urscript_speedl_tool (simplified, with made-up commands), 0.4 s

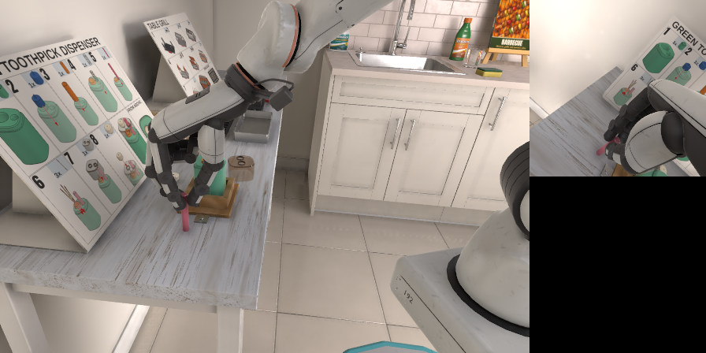R -113 315 496, -7 100 -1, -99 -7 -10, 1, tips 21 53 176, 34 73 178, 9 77 178, -14 57 89, -30 56 80. Camera 1208, 3 48 88, 100 -6 0

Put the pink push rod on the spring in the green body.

speedl(in_tool([-0.002, -0.001, -0.004, 0.00, 0.00, 0.00]), a=5)
rq_move(255)
set_thumb([0.000, 0.000, 0.000])
set_index([0.000, 0.000, 0.000])
set_middle([0.000, 0.000, 0.000])
set_ring([0.000, 0.005, -0.005])
set_little([0.000, 0.000, 0.000])
